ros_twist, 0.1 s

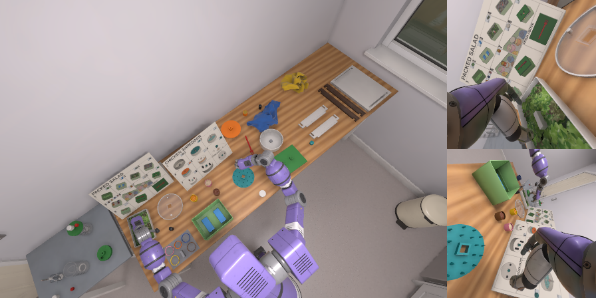R 570 -327 187, 58 -10 -81, 17 98 0, 32, tips 16 14 124, 15 79 126, 6 44 74, -10 40 66. L 675 413 83, 11 46 -88, -98 19 -2, 38, tips 15 -10 124, 15 -84 125, 6 -43 75, -10 -40 66. Base. Camera 202 -55 1471, 36 -17 -92, -61 -79 -9

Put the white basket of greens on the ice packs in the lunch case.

right_twist: {linear: {x: 0.000, y: 0.000, z: 0.000}, angular: {x: 0.00, y: 0.00, z: 0.00}}
right_gripper: {position: 0.032}
right_thumb: {thumb_x: 0.000, thumb_y: 0.000, thumb_z: 0.000}
right_index: {index_x: 0.000, index_y: 0.000, index_z: 0.000}
right_middle: {middle_x: 0.000, middle_y: 0.000, middle_z: 0.000}
right_ring: {ring_x: 0.000, ring_y: 0.000, ring_z: 0.000}
left_twist: {linear: {x: 0.001, y: 0.001, z: -0.008}, angular: {x: 0.04, y: 0.05, z: -0.01}}
left_gripper: {position: 0.038}
left_thumb: {thumb_x: 0.000, thumb_y: 0.000, thumb_z: 0.000}
left_index: {index_x: 0.000, index_y: 0.000, index_z: 0.000}
left_middle: {middle_x: 0.000, middle_y: 0.000, middle_z: 0.000}
left_ring: {ring_x: 0.000, ring_y: 0.000, ring_z: 0.000}
cmd_vel: {linear: {x: 0.000, y: 0.000}, angular: {z: 0.00}}
